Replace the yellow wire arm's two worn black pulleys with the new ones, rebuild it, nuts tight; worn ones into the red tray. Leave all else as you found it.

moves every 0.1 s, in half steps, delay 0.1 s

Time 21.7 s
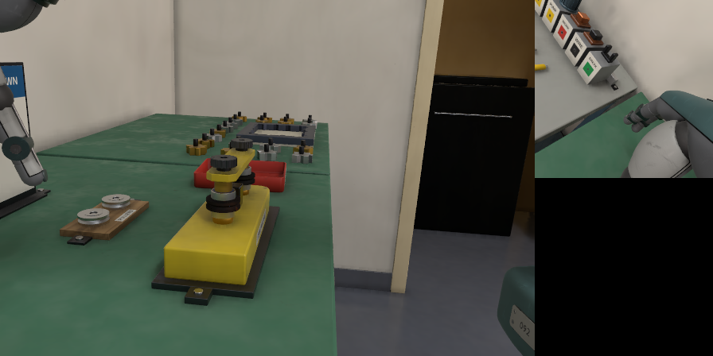C515 R445518323500600500402500482096t515488623i521606624m504606625e559455348

hold
Rm500498500
Ri498500500m500481499
Ri496500500m500456485
Ri495500500m501444462
Ri496500500m502457456
Rm502480467
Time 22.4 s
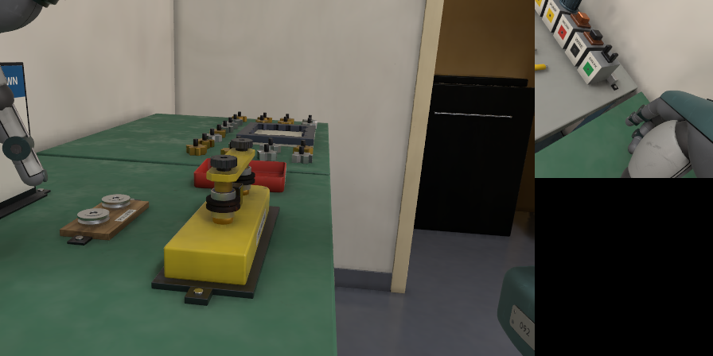C515 R445518323500600500402500482077t515488623i517605624m505554601e559455348

hold
Rm501498493
Rt500501501i500498501m500500495
R506500511500504500500t500511501i500483501
R518500528497510500500t500512501i500484501
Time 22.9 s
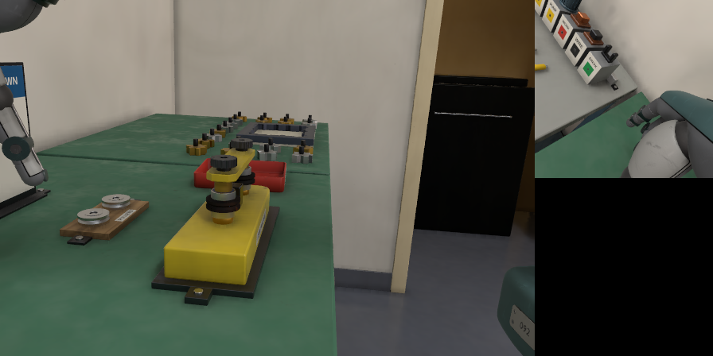C515 R445518324500600500402500482071t515488623i516604624m506543575e559455348

R532500554494516500500t500513501i500487500
R544498575492524501500t500509501i500489500
R554498588492528501500i500487500
R557500594490530502500t500503498
R558500598490532502500t500507499i500495500
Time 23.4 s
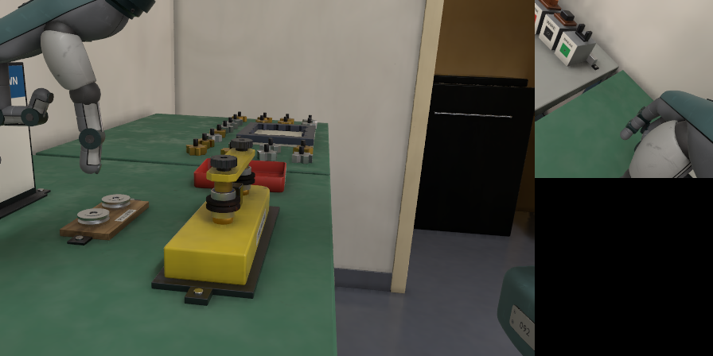C515 R456518340498600493400498501043t515504625i516579625m506544574e570450353

R560500602489534501500t500510500
R560502602490536499500t500511500
R559502600490536502500t500505500i500492499
R559502600490536502500t501522496i502475494m500500497
R559502600490536502500t500504499i500495499m500500499
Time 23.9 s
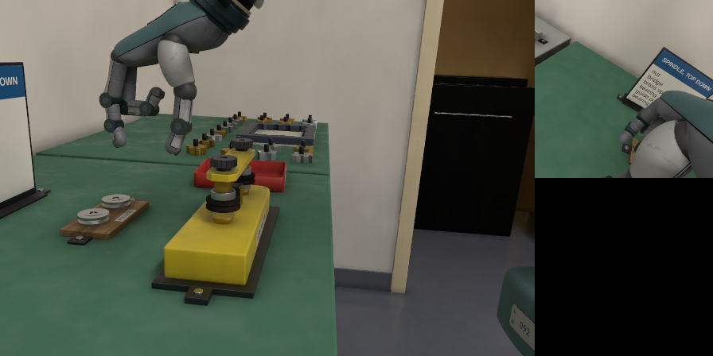C515 R471519365492598484406498533028t515515625i516573625m506544574e587446357

R556502598492536503500t500499500i499508501m500500501
R557502596492536503500m500500502
R558502595492536503500
R557504594492536503500
R552504590493536505500
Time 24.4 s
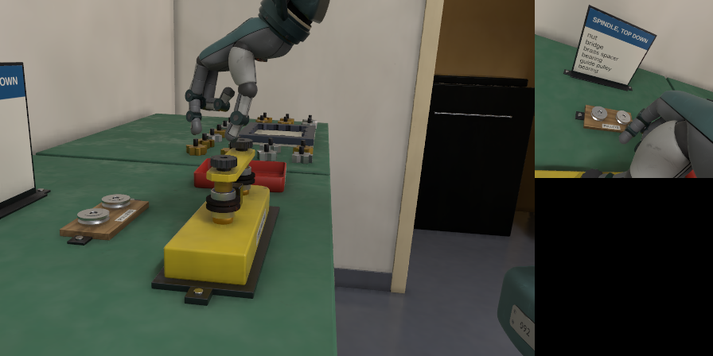C515 R486520388482596480422499563028t515517624i515576625m506544574e599446355

R549504584493534505500
R542504571495528503500
R532504554496520502500
R520502535499512502500
R511500518
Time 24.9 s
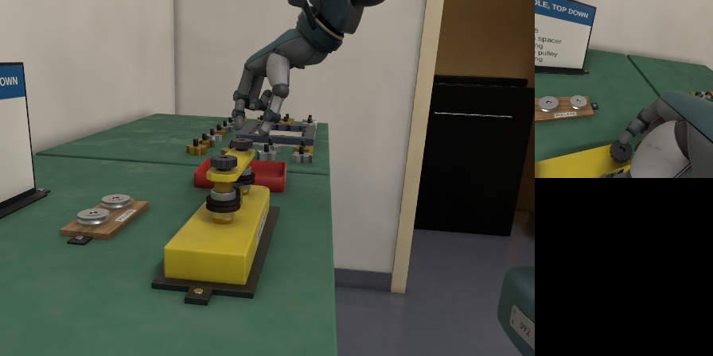C515 R496521405474594480441500580028t515517624i515576625m506544574e603446353

hold
hold
hold
hold
R487504512500502500500
R478510523
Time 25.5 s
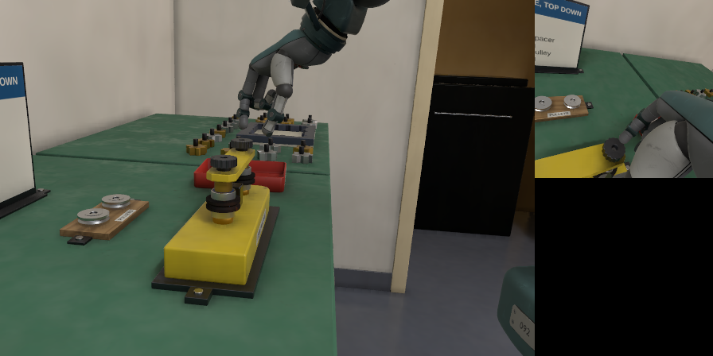C515 R497521407473594481441500581028t515517624i515576625m506544574e603446352

R478518523
R485520514
R493524508
R497528503
R500518500
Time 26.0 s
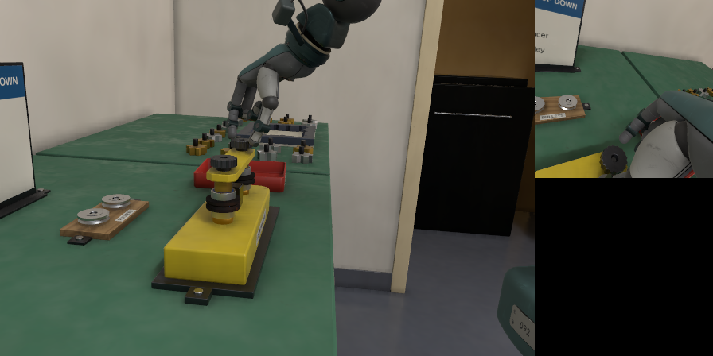C515 R492526411473595481442500582028t515517624i515576625m506544574e597446356

R501506498
hold
hold
Rt500506500i500495500
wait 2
Rt500504500i500495500
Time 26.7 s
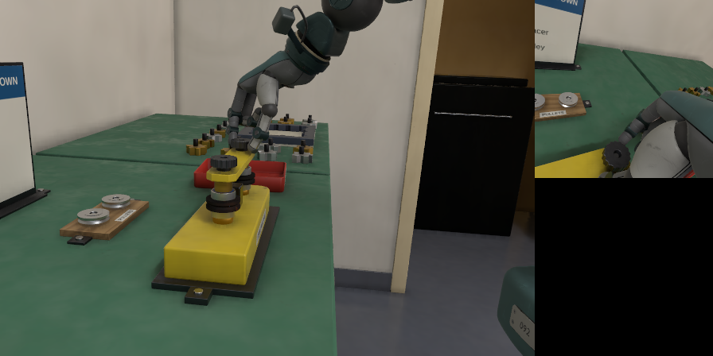C515 R493527411473595481442500582023t515521624i515573625m506544574e596446357

Rt500504500i500495500
Ri500495500
Rt500504500i500500499
Rt500504500i500501500
Rt500509498i501489498
Rt503528490i505468489m500500497
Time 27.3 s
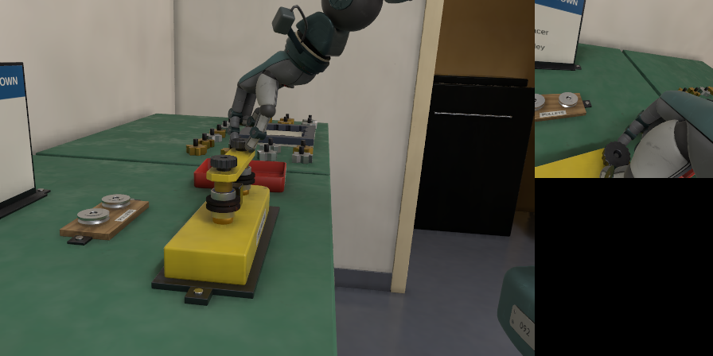C515 R493527411473595481442500582016t516526625i515570625m506544574e596446357

Rt506545476i509453474
Rt507549471i511451468m500500497
R500500500501498498500t507550470i511450468m500500497
R499498502507490492500m500500497
R496498502512478486500t507548471i511449468m500500497
R494498500514472483500m500500497
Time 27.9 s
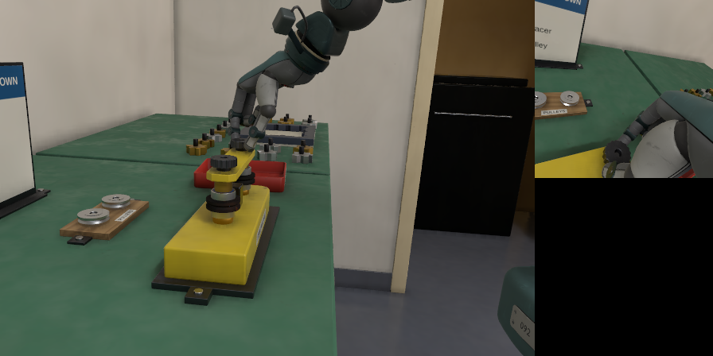C515 R493527410476595482439500580011t516530624i515568625m506544570e596446357

R494498500516470482500
R493498499517470483500t504547471m500500497
R493498496517468486500
R493498496517468486500t500547471m500500497
R494498495519468487500
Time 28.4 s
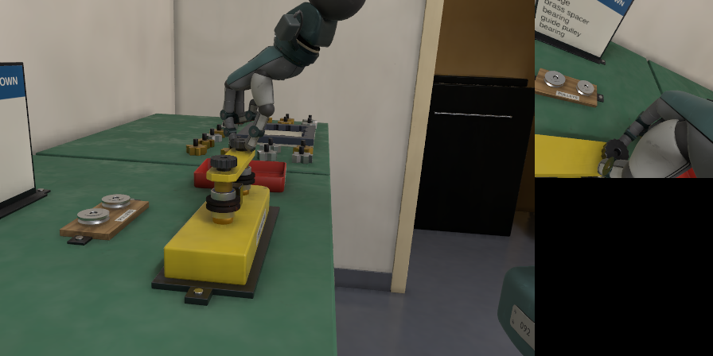C515 R493528411494600492421500561011t522530624i515568625m506544565e593446358

R492498493519468490500
R492498493519468490500t496546472i511448467m500501499
R492500491519466490500
R492500491521466491500
R495500490522468493500t494545473
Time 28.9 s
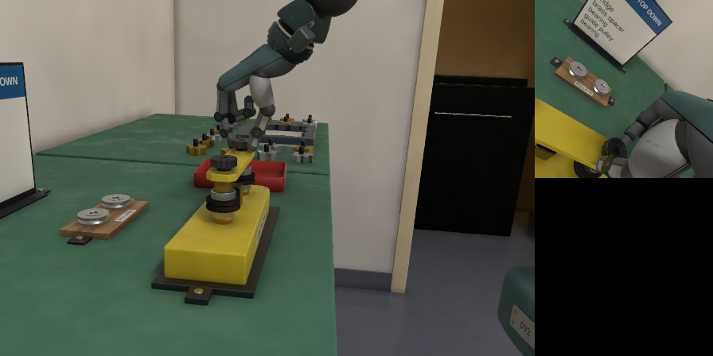C515 R493527411504600509407500537011t524531623i515568625m506544563e592446359

R495500490522468495500
R495500490524468497500
R497500495522470495500i511446465
R497500497515480497500
hold
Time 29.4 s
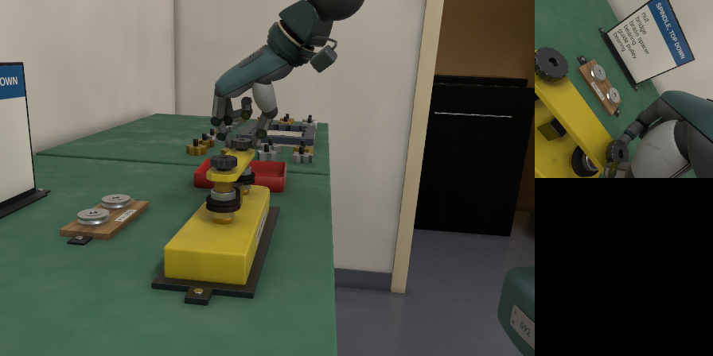C515 R493528410503595530400500509011t514531623i515569625m506545563e594446357

Rt506546473i510447467
hold
Rt505537483i506458479
Rt502514496i502484496
Rt501499500i500501500
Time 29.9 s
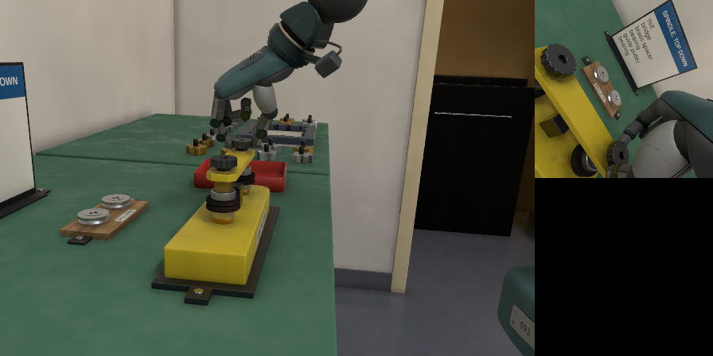C515 R492528410501594533400499506012t511530623i516568624m506545563e594446357

Rt501498499i499505500
Rt501497499i500506500
Rt502487500i499513501m500499505
R499500502t503486501i499510501m500498507
Rt503491501i499504500m500499509
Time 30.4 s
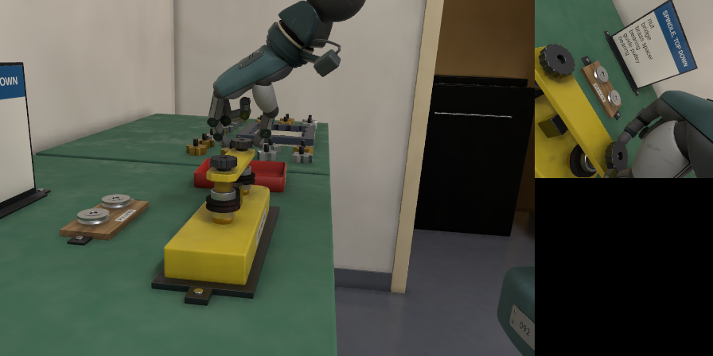C515 R492527410502594533400500506021t512523623i516575625m506544564e594446357

R500500500499502502500t502498501i500497500
R505500494492510503500t501502500m500501504
R509500489485520508500i500498500
R510500488480526511500m500500502
R512500486480528511500
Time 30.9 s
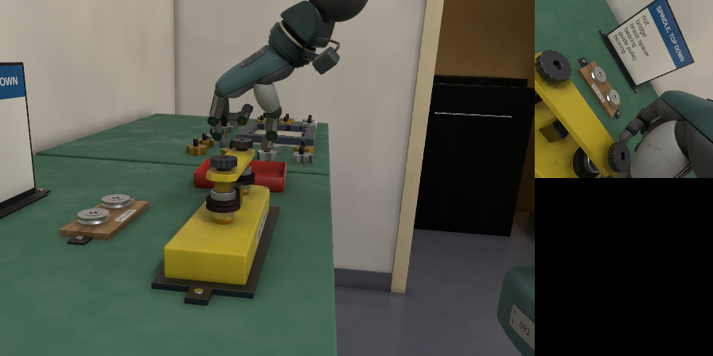C515 R493528409501596527401497513030t515516624i515577625m506544573e595446357

R512500486480528511500
R513500488480528511500
R513500488480526511500
R515502486481524510500i500496500
R518500489488516505500i499494500
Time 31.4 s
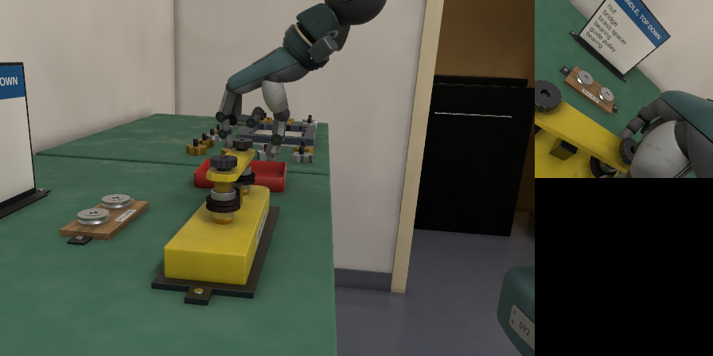C515 R496528404495599509408492539031t515516624i515581625m506543574e600446355

R521500494i499493500
R523500501500504500500i499492499
R523500510500504500500i499492499
R523500517500506500500i498494499
R519502521500506500500i497498500
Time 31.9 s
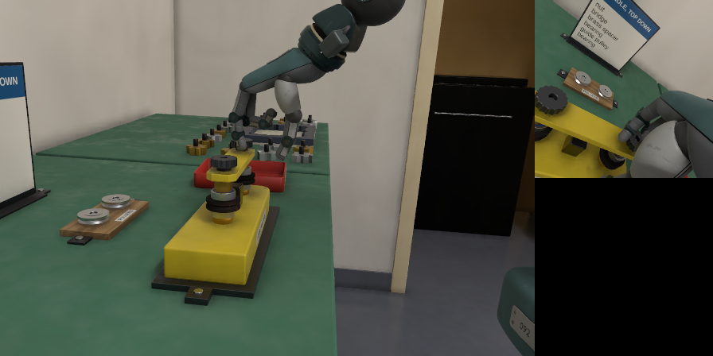C515 R500528402492600504412491546028t515516624i517575625m506543574e604446352

R512502523500506500500i497502500
R508502525501506498500i498504500
R501500527i498507501
R496500526501504498500i499509501
R490502523500504500500i499511501
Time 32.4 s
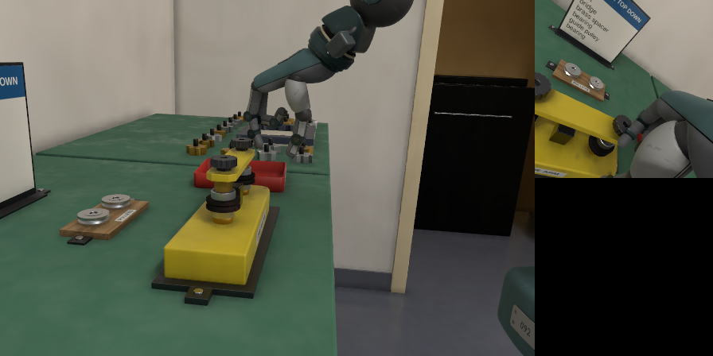C515 R503527407492600504414491550025t515516624i515569624m506543574e604446352

R484502518i499512501
R480502511i499512501
R478500507501498498500i500510501
R477500502501496498500i501507500
R478500495i502502500
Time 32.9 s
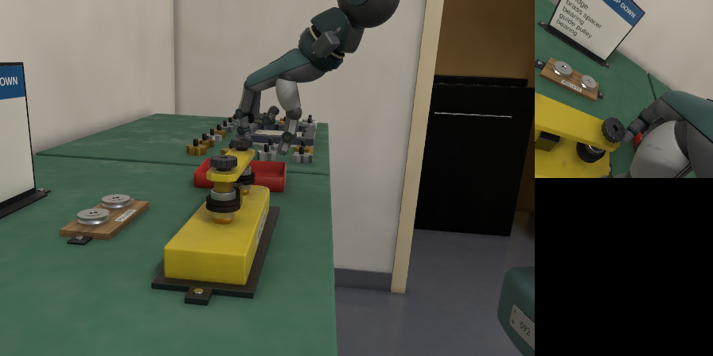C515 R500528411492600504415491552031t515516624i513581626m506543574e600446354

R482498490500494500500i501497500
R486498485i501495500
R489500482500494500500i501494500
R493500478500494500500i501493500
R498500477i501492499
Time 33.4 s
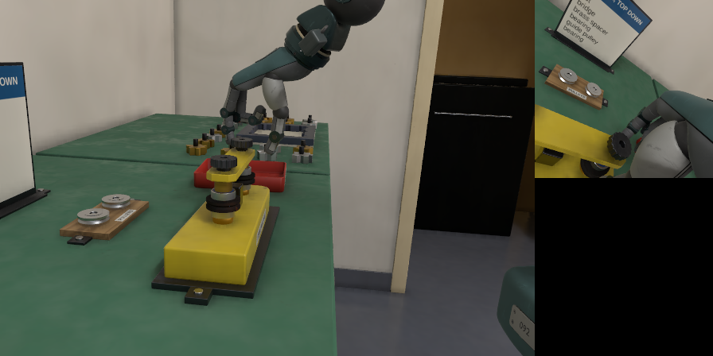C515 R495527409493600504413492549032t515516624i515583626m506543574e598446355

R505500478500496500500i501492499
R511500481i501491499
R516500482500498500500i500490499
R519500487i500489499
R521500494
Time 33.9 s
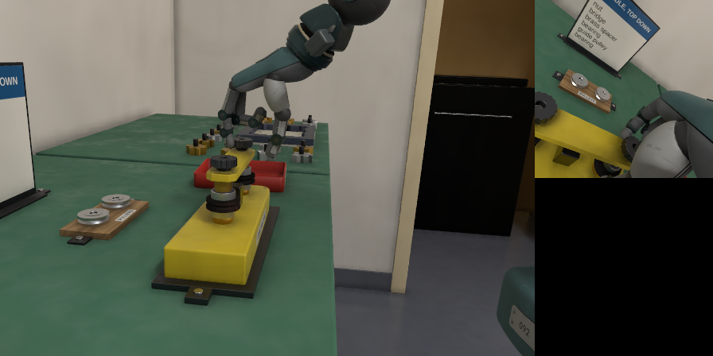C515 R496527403492600504411491546031t515516624i516581625m506543574e601446354

R521500503500502500500i499493500
R522500508500504500500
R521500513500506500500i498499500
R517500517500506500500i498502500
R513500522500506500500i498505500
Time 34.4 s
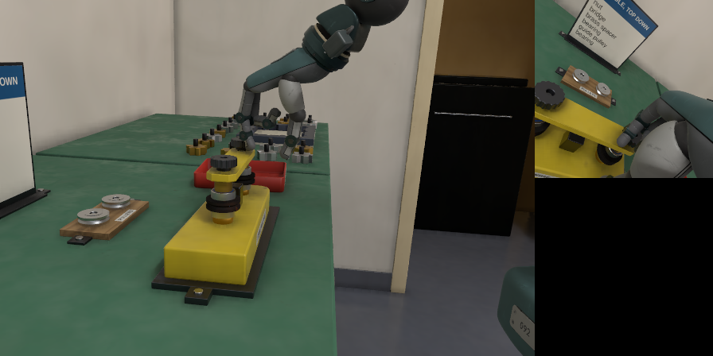C515 R501527403492600504412491547025t515516624i516569625m506543574e605446352

R507500522500506500500i498507501
R500500524500506500500i498508501
R496500526i499510501
R490500523500504500500i499512501
R484502518i499513501
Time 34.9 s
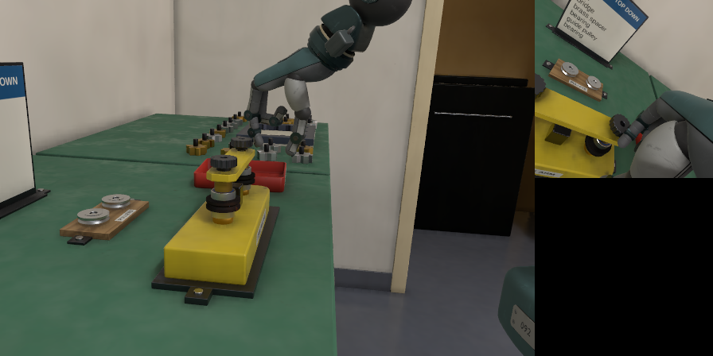C515 R503527408492600505415491551025t515516624i515569625m506543574e604446352

R480502511i500514501
R481502507
R487500502i501506500
Ri501501500
Ri501495500
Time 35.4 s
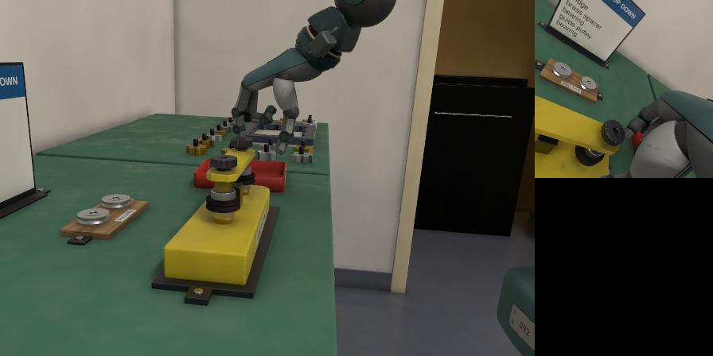C515 R499527411492600504415491552033t515516624i514584626m506543574e600446354

Ri501494500
Ri500494500
Ri500494499
R498500499i501493499
R493500496500498500500
R485498493500496500500i501494500
R482498487500494500500i501494500
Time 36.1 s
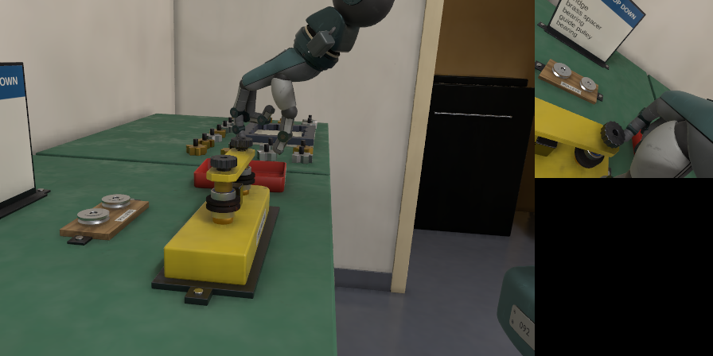C515 R498527411492600504415491552031t515516624i514579625m506543574e599446355

R483498483500494500500i502494500
R488500477500494500500
R494500474500494500500i503492500
R499500473500494500500
R505500475i502489499
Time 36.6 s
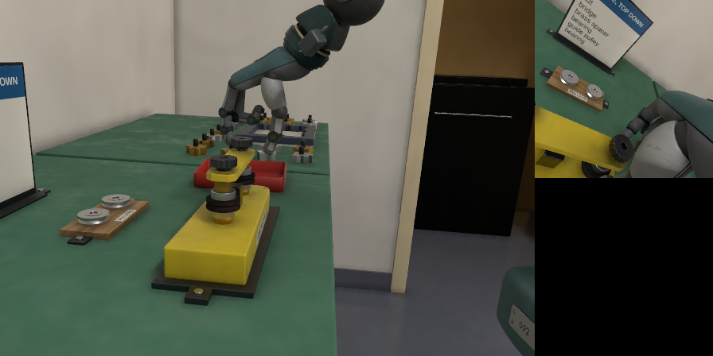C515 R495527408492600504413491548032t515516624i515581626m506543574e598446355

R511500481498496499500
R516500482i500489499
R519500487i499490499
R521498494500502500500i499492499
R521498503i498497499
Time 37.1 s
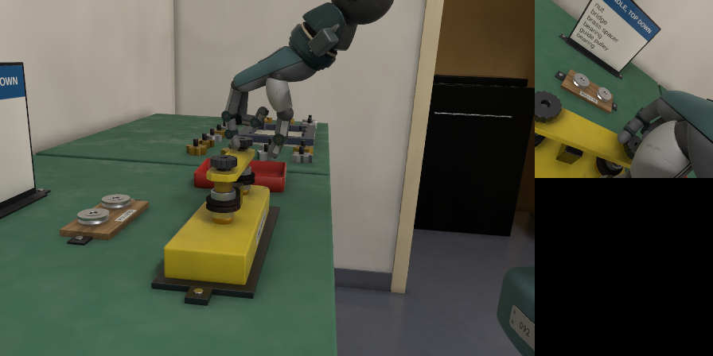C515 R497527403492600504411491545027t515516624i517572625m506543574e602446353

R520500507500504500500i498500500
R519500511500506500500i498503500
R517500514500506500500i498505501
R510500519500506500500i499507501
R506500521500506500500i499507501
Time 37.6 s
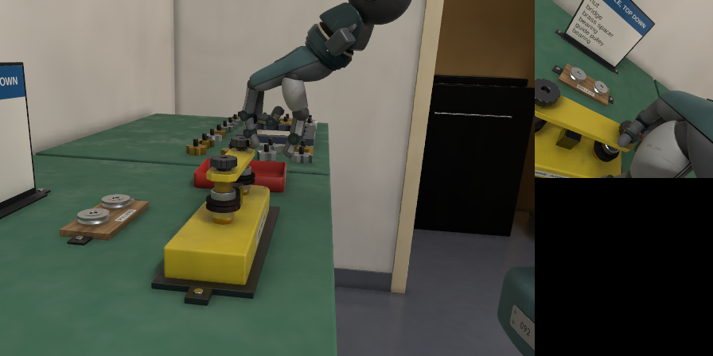C515 R502527404492600504413491548026t515516624i515570624m506543574e605446351

R499500523i499509501
R495502525500504500500i499510501
R489502522i499512501
R484502518i499514500
R480502511i499514500
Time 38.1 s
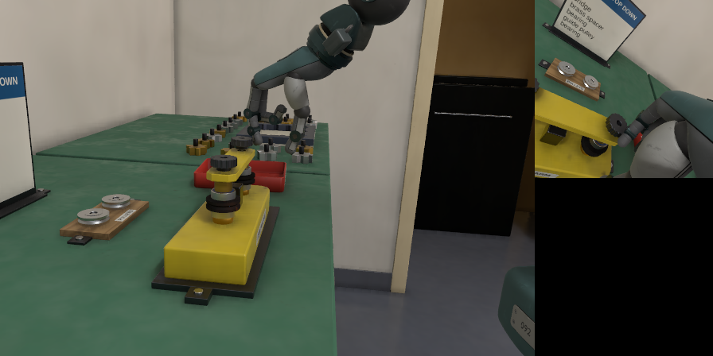C515 R502527409492600505415491552026t515516624i515571625m506543574e603446352

R478500507i500511500
R479500500500498500500i501506500
R481500494500496500500i501499500
R482500490500494500500i501494500
R483500486i501493500
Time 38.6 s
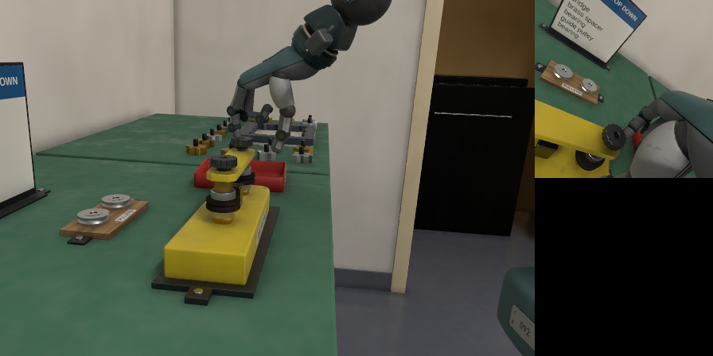C515 R497527411492600504414491551033t515516624i514585625m506543574e599446355

R489500482500496500500i501494500
R494498479500494500500i501493500
R500498476i501493500
R504500477500496500500i501491500
R510500479i501490500
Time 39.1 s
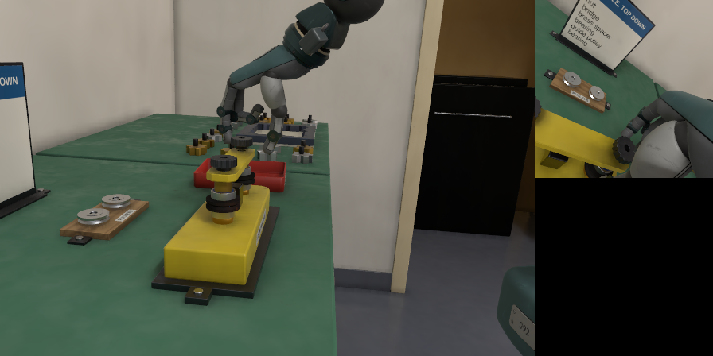C515 R495527407492600504412491547032t515516624i515583625m506543574e599446355

R516500482500498500500i500489500
R520500489
R522500495i499490499
R523500501498504499500i499492499
R522500508i498495499
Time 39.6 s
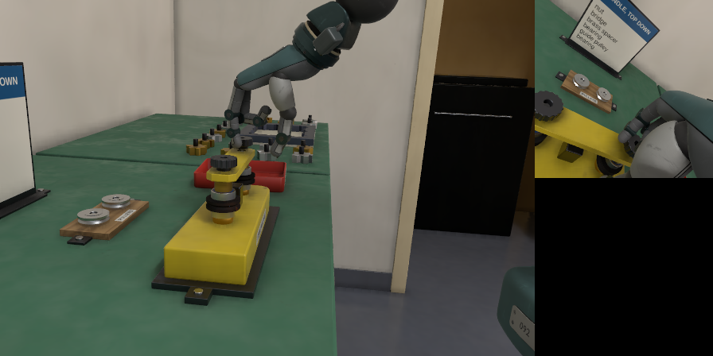C515 R498527402492600504411491545028t515516624i517575626m506543574e603446353

R521500513500506500500i498499499
R518500518500506500500i498503500
R511500520500506500500i499505500
R507500522500506500500i499507501
R502500523i499508501
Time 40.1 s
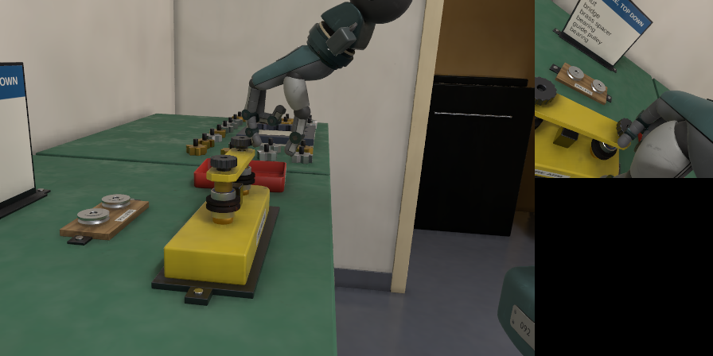C515 R502527405492600504413491549025t515516624i515569624m506543574e605446351

R496502523500504500500i499509501
R490502521i499510501
R486502517i500512501
R481502513i500513501
R479500509i500511500
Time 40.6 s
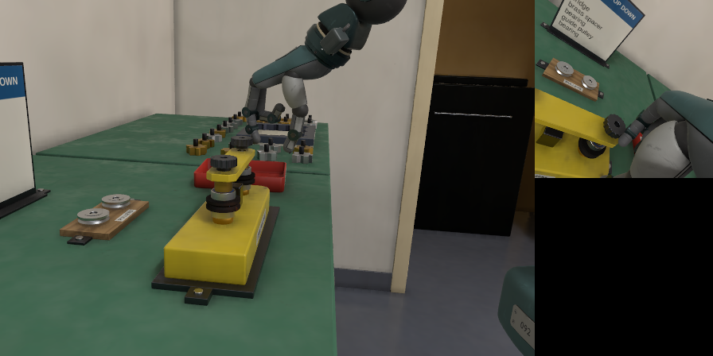C515 R502527410492600505415491552027t515516624i514573625m506543574e603446353

R485500503i501508500
Ri501503500
Ri501496500
Ri500493500
hold
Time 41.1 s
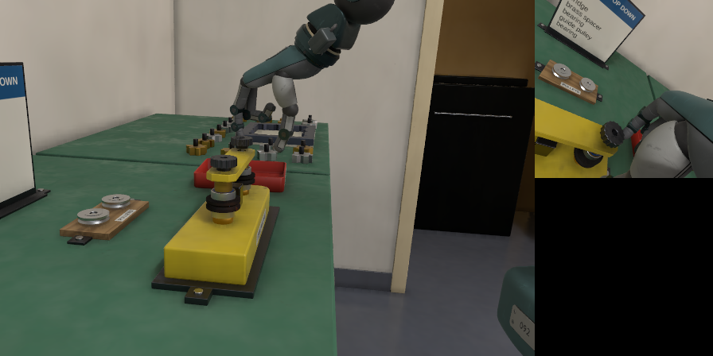C515 R499527411492600505415491552032t515516624i515583625m506543574e600446354

Ri500494500
R498500499
R493500496500498500500i501494500
R485500493500496500500
R482500487500496500500
R484500481500494500500i502495499
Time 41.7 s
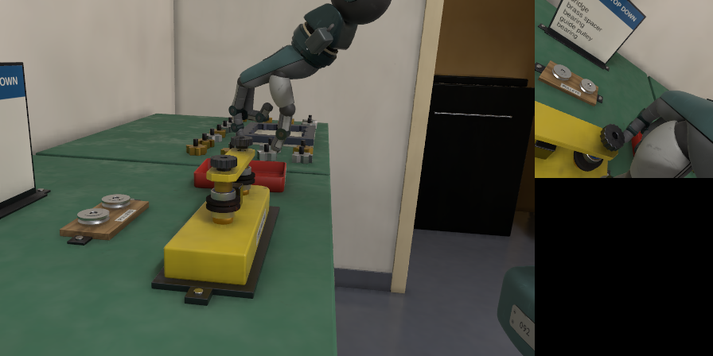C515 R497527411492600505414491551030t515516624i514579626m506543574e599446355

R490500478500494500500
R495500475500494500500i503493499
R499500473498494499500i502491499
R505500475i502489499
R511500481500496500500
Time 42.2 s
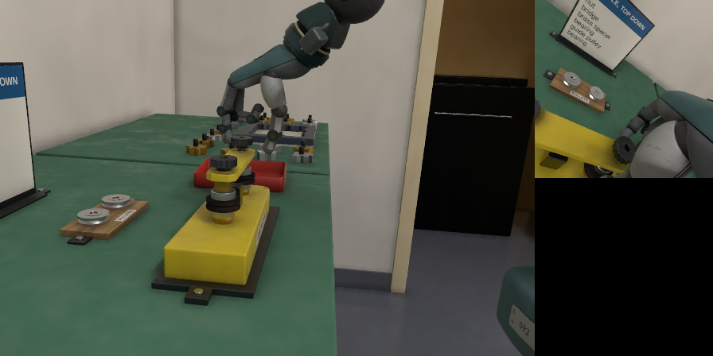C515 R495527406492600504412491547032t515516624i516582625m506543574e599446355

R517500483i500488499
R520500489
R521500494i499491500
R523500501498504499500i499495500
R522500508i498499500
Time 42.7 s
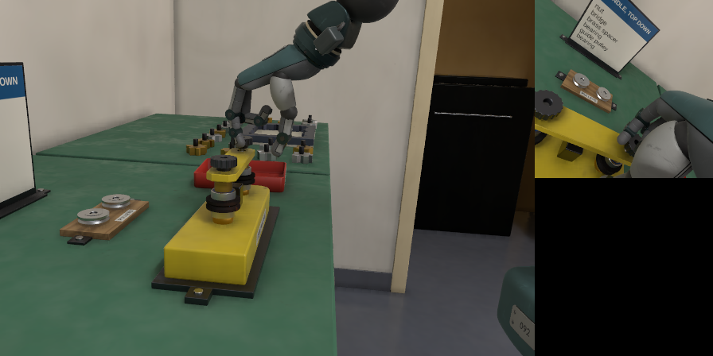C515 R498527402492600504411491545026t515516624i517571625m506543574e603446353

R518500513500506500500i498502500
R514500515500506500500i498505500
R511500518500506500500i499506501
R506500521500506500500i499508501
R500500524i499509501
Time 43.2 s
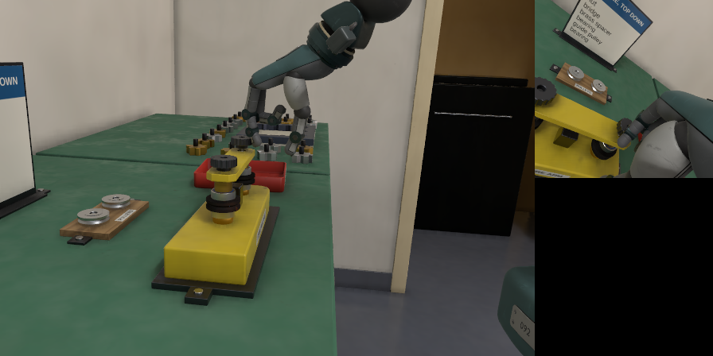C515 R503527405492600504413491549025t515516624i515569624m506543574e605446351

R495500525500504500500i499510501
R489500522i499512501
R483502517500502500500i499513501
R480502511i500513500
R479500506500498500500i500510500
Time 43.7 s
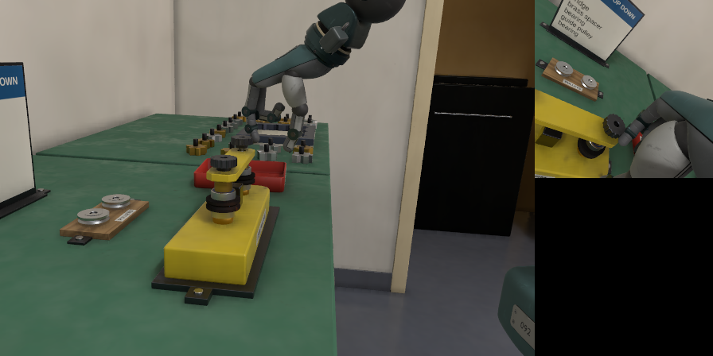C515 R502526410492600504415491552028t515516624i514575625m506543574e602446353

R479500497500496500500i501506500
R480500493500496500500i501501500
R482500490500496500500i501495500
R486498485500494500500i500493500
R490498481500494500500i500493500
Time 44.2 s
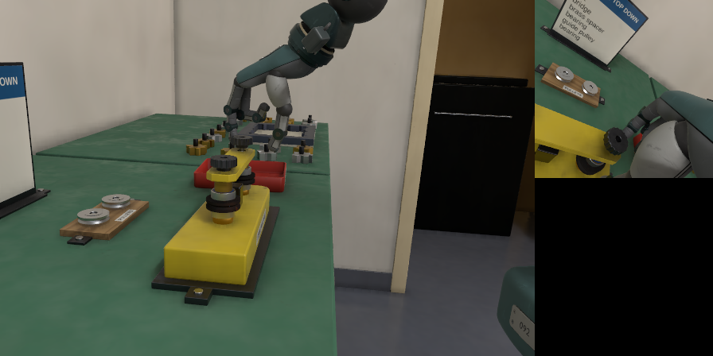C515 R496527410492600504414491550033t515516624i515584625m506543574e599446355

R494500479500494500500i501493500
R500500479i501492500
R505500478500496500500i501491499
R510500479i501490499
R516500482i501489499
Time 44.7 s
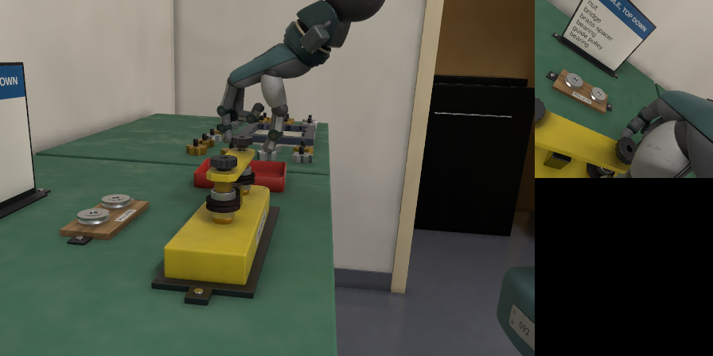C515 R495526405492600504412491546032t515516624i515583626m506543574e600446355

R520500489i500488499
R522500495
R524502502500504500500i499492499
R523500510
R520500514500506500500i498500500
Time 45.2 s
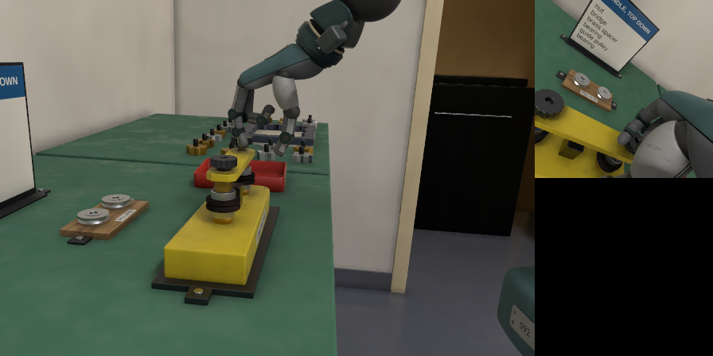C515 R499526402492600504412491546026t515516624i517571625m506543574e604446352

R515500516498506499500i498503501
R513500519498506499500i499505501
R507500522500506500500i499506501
R500502524i499507501
R496502523500504500500i499509501
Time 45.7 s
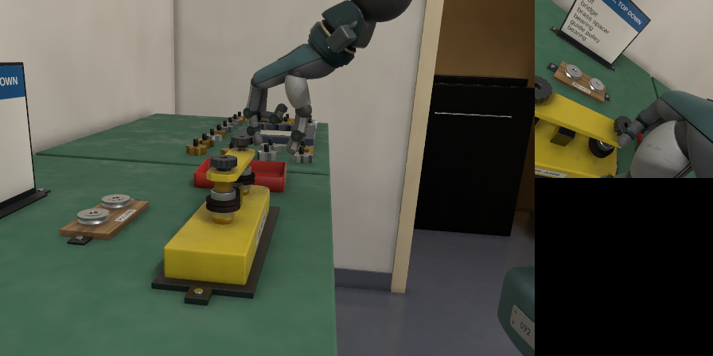C515 R503526406492600504414491550026t515516624i515570625m506543574e605446351

R489502522i499510501
R484502518500502500500i499512501
R480502511i499513500
R479502506i500510500
Ri501504500
